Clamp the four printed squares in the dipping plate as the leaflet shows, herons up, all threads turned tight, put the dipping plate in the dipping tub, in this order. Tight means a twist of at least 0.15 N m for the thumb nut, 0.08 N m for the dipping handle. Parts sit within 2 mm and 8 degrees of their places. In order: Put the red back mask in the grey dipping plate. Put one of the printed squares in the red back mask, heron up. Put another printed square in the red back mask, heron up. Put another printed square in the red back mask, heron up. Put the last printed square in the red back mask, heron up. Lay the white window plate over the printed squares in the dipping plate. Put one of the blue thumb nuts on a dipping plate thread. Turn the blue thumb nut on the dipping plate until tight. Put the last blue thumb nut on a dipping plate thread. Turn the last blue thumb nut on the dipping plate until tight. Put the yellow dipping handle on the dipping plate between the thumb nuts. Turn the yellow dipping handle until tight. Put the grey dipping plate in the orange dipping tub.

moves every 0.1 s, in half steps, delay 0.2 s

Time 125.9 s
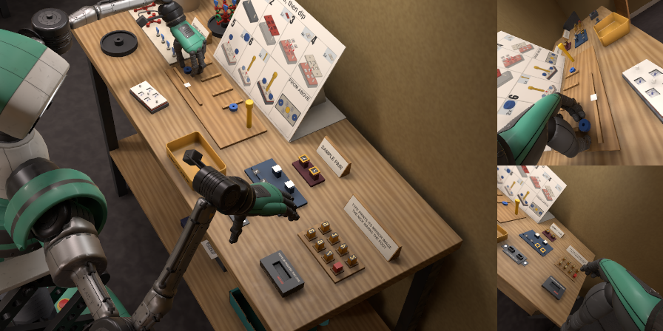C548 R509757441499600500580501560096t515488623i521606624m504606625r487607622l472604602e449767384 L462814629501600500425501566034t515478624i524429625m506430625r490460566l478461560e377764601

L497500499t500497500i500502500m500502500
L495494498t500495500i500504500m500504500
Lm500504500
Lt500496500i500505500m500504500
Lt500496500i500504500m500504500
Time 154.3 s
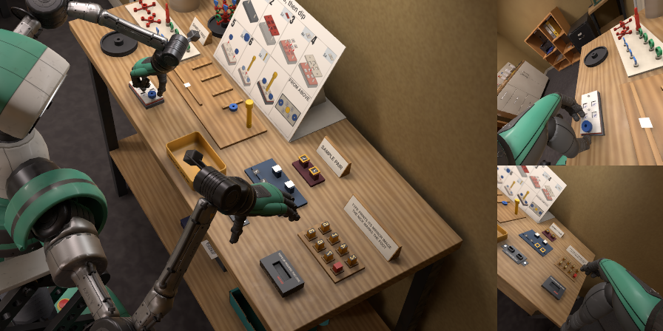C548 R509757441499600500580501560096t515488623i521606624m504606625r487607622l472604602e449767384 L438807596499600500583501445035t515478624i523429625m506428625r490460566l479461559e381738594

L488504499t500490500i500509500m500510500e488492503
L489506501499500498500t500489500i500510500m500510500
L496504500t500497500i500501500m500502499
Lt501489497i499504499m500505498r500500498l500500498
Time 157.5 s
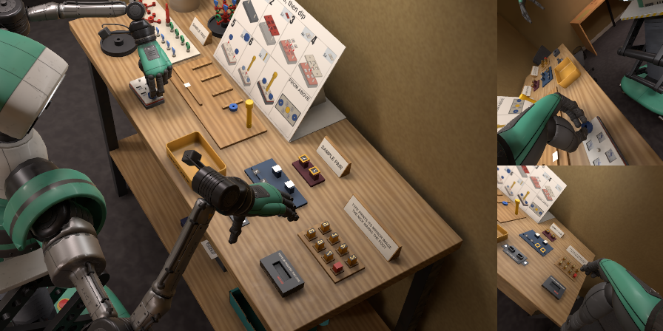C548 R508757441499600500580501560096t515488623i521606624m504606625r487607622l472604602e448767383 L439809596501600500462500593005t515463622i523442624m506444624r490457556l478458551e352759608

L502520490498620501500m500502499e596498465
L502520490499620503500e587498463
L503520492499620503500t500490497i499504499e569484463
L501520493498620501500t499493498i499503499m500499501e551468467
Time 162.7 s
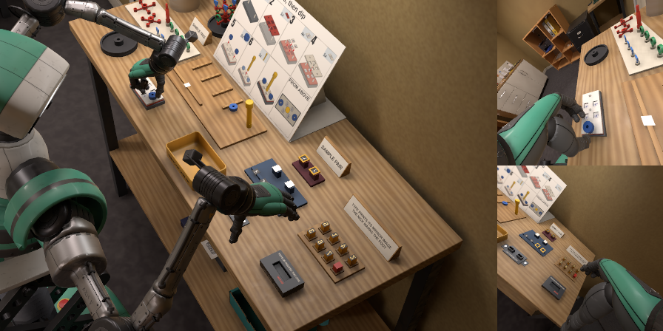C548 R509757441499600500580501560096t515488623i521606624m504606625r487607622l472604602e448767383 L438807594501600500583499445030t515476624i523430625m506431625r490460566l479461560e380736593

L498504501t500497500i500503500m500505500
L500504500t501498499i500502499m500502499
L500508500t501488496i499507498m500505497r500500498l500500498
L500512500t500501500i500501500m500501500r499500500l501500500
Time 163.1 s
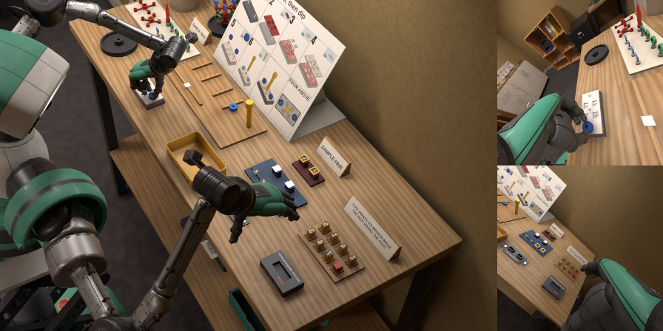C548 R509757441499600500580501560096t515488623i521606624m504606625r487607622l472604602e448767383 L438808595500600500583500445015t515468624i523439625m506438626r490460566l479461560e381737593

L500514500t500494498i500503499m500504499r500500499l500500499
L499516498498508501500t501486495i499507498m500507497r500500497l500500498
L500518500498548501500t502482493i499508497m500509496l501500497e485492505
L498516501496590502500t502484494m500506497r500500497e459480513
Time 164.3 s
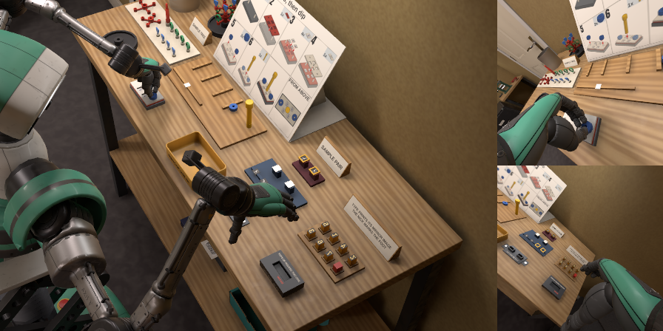C548 R508757441499600500580501560096t515488623i521606624m504606625r487607622l472604602e448767384 L438809596500600500464500407005t515463623i523443624m506443624r490460558l479460553e353737603

L502518499499606503500t501498499m500500501e439536502
L502520499497598504500t501495499m500501500r500498499e459528502
L502518499496592502500t501491497i500503500m500503499e479526503
L502518499498588501500e497534508
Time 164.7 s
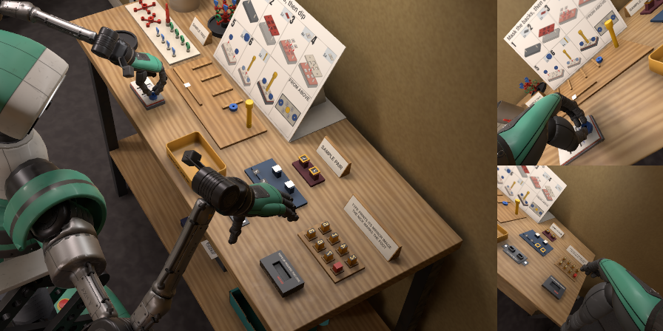C548 R508757441499600500580501560096t515488623i521606624m504606625r487607622l472604602e448767384 L439809596500600501408500460005t515463623i523443623m506443624r490458556l478459551e335747606

L502520499498588501500t501492498i500502500m500502499e513544509
L502520499498594501500t501493498i500501500e532554511
L504520498496604502500t501495499i500500501m499500500e554552512
L503520496496612502500t501497499i500499501m500499500
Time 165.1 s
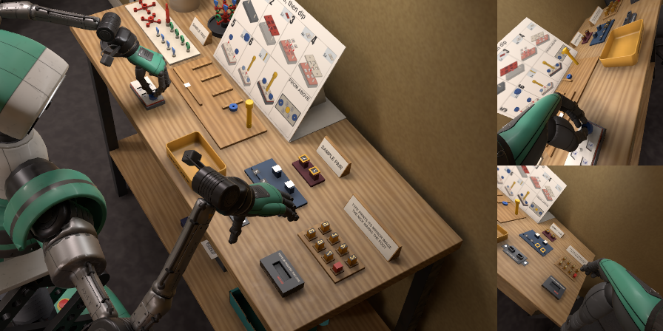C548 R508757441499600500580501560096t515488623i521606624m504606625r487607622l472604602e449767384 L439809596500600501402500521005t515464623i523444624m506444624r490457556l478459551e333753607

L503522496498618501500i500498501
L505522496498620501500t500499500m500498501r499500501
L505522496498620501500t500498500l500500501e613512486
L505522496496620502500t500495499i500499501m500501500e617502476
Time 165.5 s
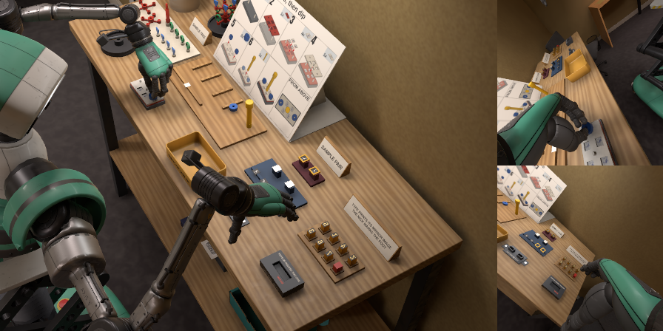C548 R508757441499600500580501560096t515488623i521606624m504606625r487607622l472604602e448766383 L440809595500600500444500583006t516464623i523445624m506443623r490457556l478459551e347760608

L504520494498622501500i500499500e613494468
L506520493498622501500r500500499l501500499e602498463
L506520493498620501500t499497499i500499500e586496462
L504520494498620501500t499497499e571480462
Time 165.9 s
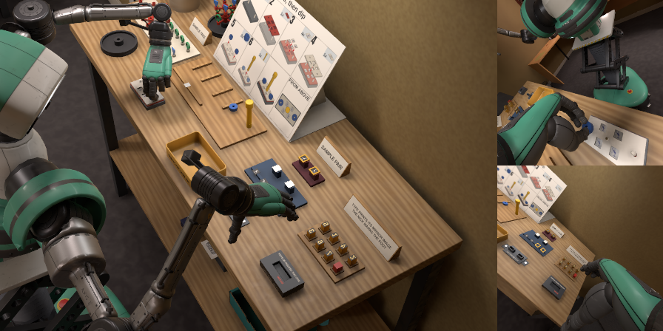C548 R508757441499600500580501560096t515488623i521606624m504606625r487607622l472604602e448767384 L440809594500600500524500597006t517464623i523444624m506443624r489457557l478459552e369759604

L502520495498620501500t499496499i500501500e554458464
L502518495498600501500t499494498i499503500m500501499e535460472
L503518496498556501500t499493498e517478485
hold
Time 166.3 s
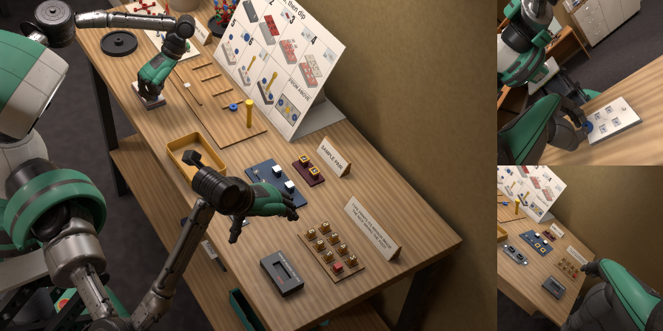C548 R508757441499600500580501560096t515488623i521606624m504606625r487607622l472604602e448767384 L440809593500600500588499547005t517463623i523442624m506443624r490457556l478459551e383754597

Lt499494498
hold
L504512498t499496499i500501500m499500500
L504496498t499502500i500496501m500495501r500501503l501501503e503488496
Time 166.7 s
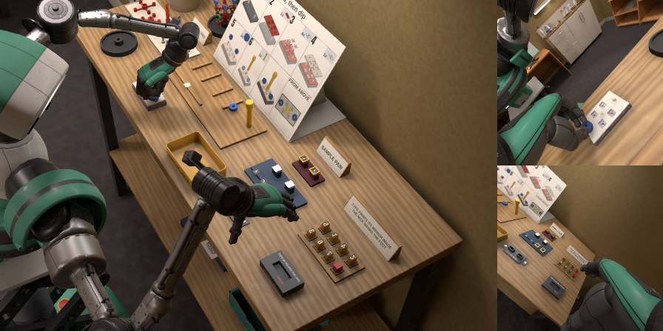C548 R508757441499600500580501560096t515488623i521606624m504606625r487607622l472604602e448767383 L440809593500600501597500525005t517463623i523443624m506443623r490457556l478459551e385750595

L503488501t498511501i501490501m500489501r500501504l501502507e502480495
L501488502t499514502i501488501m501487502r500502508l500501505e498484496
L498492501500480500500e500496500
L499498503500440500500r500501505l500500502e491508509
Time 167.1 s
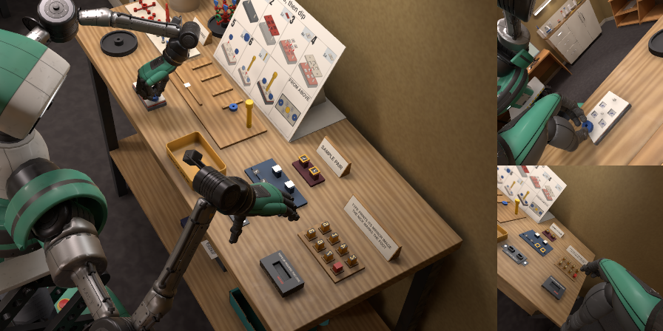C548 R509757441499600500580501560096t515488623i521606624m504606625r487607622l472604602e449767384 L440808593500600500597500525013t516466623i523438625m506438624r490458559l479460554e386748594

L502502504500406500500t500502500m500499500r500500502
L503502505500392500500e462510527
L501500506502390499500l501500501
L500498504502390499500e426498535
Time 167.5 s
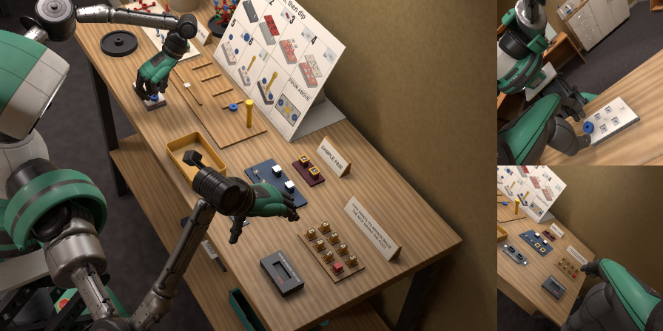C548 R509757441499600500580501560096t515488623i521606624m504606625r487607622l472604602e449767384 L441807593500600500582500558031t515476624i524430625m507429626r490460566l478460558e383749596

L499500503500390500500
L499500503500390500500
L498500505502390499500
L497498504502390499500
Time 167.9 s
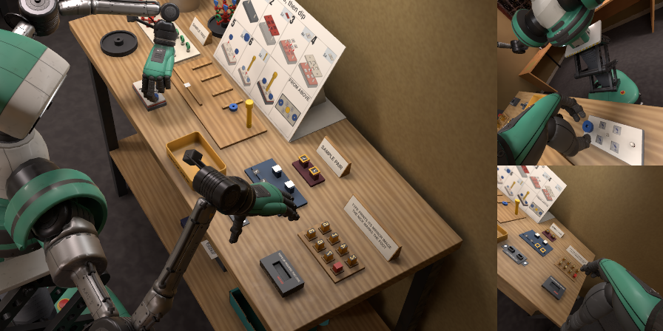C548 R509757441499600500580501560096t515488623i521606624m504606625r487607622l472604602e449767384 L441807594499600500508500600032t515476624i524430625m506429625r490460566l479460559e365750604

L497498504502390499500
L496498502504390498500e402486500
L496498502503394496500
L496498500503402496500e430472489
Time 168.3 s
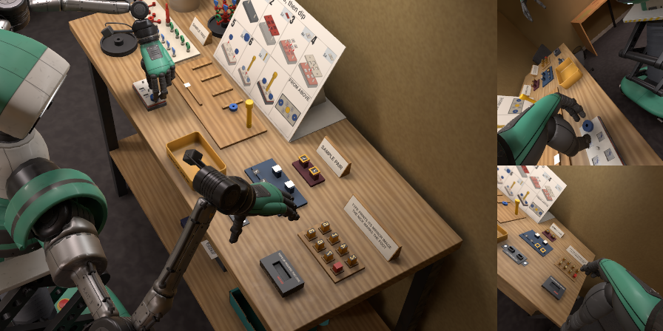C548 R509757441499600500580501560096t515488623i521606624m504606625r487607622l472604602e449767384 L441807595498600500444499583032t515476624i524430625m506429625r490460566l479460559e349749607

L496500500501410497500
L497498499502416499500
L497498499502420499500e486488493
L497498499502420499500e496510502
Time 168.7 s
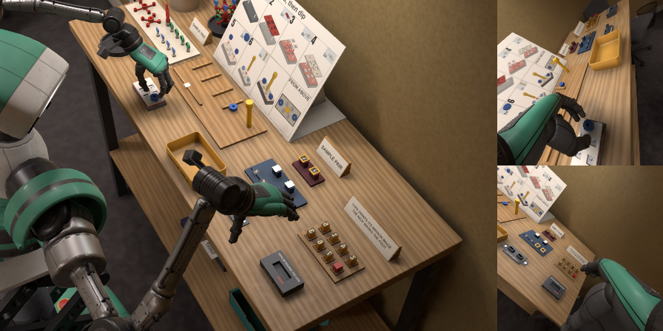C548 R508757441499600500580501560096t515488623i521606624m504606625r487607622l472604602e448767383 L440807596499600500404499526032t515476624i524430625m506429625r490460566l479460559e335744605

L497498499502412499500e511522508
L500498500502406499500
L501498497502398499500
L501498497502394499500
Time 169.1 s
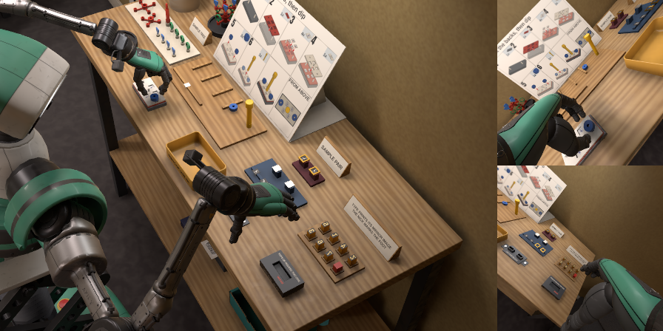C548 R509757441499600500580501560096t515488623i521606624m504606625r487607622l472604602e448766383 L439807595499600500405499469032t515476624i524430625m506429625r490460566l479460559e334745605

L500500496502390499500e598462487
L500500496503390501500
L498500496501390502500e610468470
L500500496501390502500
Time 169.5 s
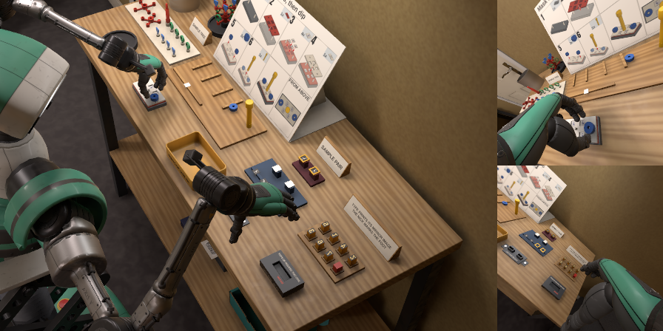C548 R509757441499600500580501560096t515488623i521606624m504606625r487607622l472604602e448767383 L439807595500600499450500413032t515476624i524430625m506429625r490460566l479460559e348740604

L500500496501388502500e599484462
L501500493499388503500
L502500495501390502500e576508469
L500502496500394504500e566506467
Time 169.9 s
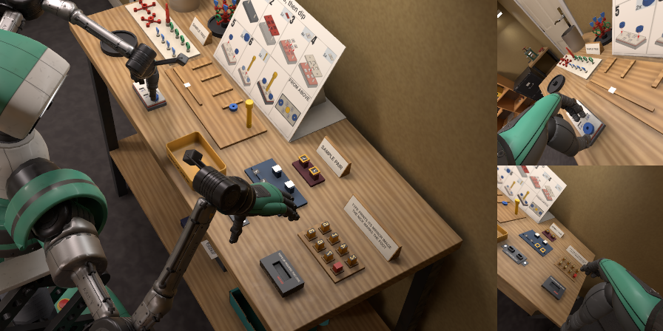C548 R509757441499600500580501560096t515488623i521606624m504606625r487607622l472604602e449767384 L439807594501600500525500403032t515476624i524430625m506429625r490460566l479460559e369735598

L501500497501426502500
L502498499500466500500
hold
hold
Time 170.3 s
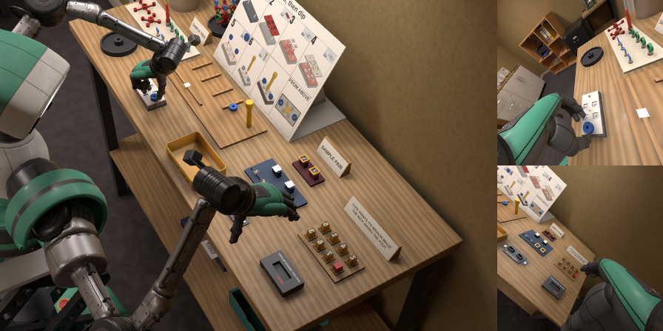C548 R509757441499600500580501560096t515488623i521606624m504606625r487607622l472604602e449767384 L439807593500600500581500442032t515476624i524430625m506429625r490460566l479460559e382736592

L499502498t500499500i500502500m500502500
L500506500t500493500i500507500m500508500
L500506500t500498500i499501500m500501500
L498504501t501489498i499505499m500505498r500500498l500500499
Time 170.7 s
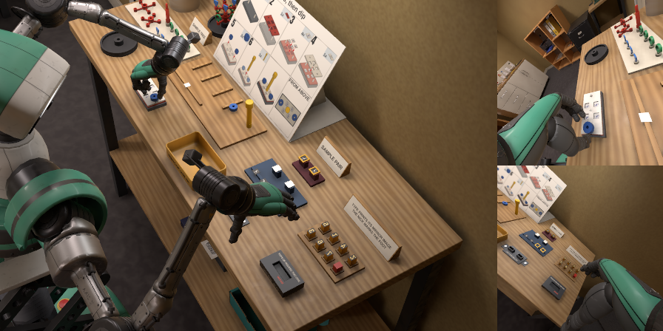C548 R509757441499600500580501560096t515488623i521606624m504606625r487607622l472604602e449767384 L439807593500600500583500445031t515476624i524430625m506430625r490460566l479460559e382737592

L498504501t500497500i500504500m500505500r500500501l500501501
L500504500t499497500m500504500r500500501
L500508500t499499501i500504501m500503501r500500501l500500501
L500512500t500494499i499503499m500503499r500500499l500500499
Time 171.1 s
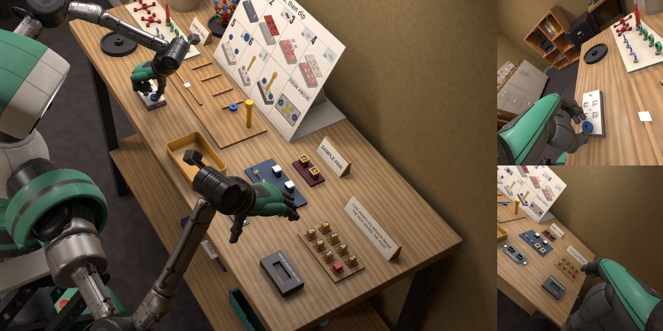C548 R509757441499600500580501560096t515488623i521606624m504606625r487607622l472604602e449767384 L439808593500600500583500445016t516468624i523436625m506437625r490460565l479461559e382737592

L500514500t501488496i499506497m500506497r500500497l501500498
L500516500500508500500t501494498i500503499m500502499l501500497
L498516501500546500500t501496499r500500497e485490505
L496514502498590501500l500499498e461476512
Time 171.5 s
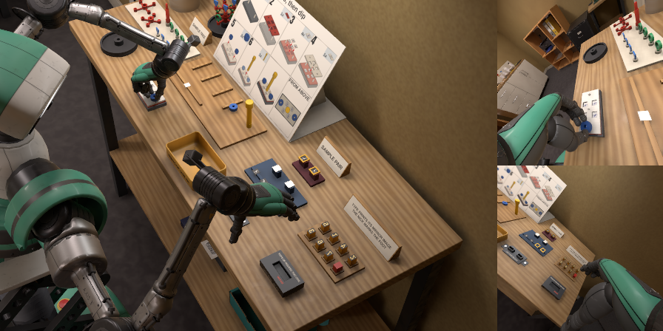C548 R509757441499600500580501560096t515488623i521606624m504606625r487607622l472604602e449767384 L439809593500600500583500445011t515466624i523439625m506441624r490460565l479461559e382738592

L497514504498614501500r500499498e442474518
L497514504498620501500i499504499e426482526
L499514503498620501500e412500535
L500512504499620503500e398530546
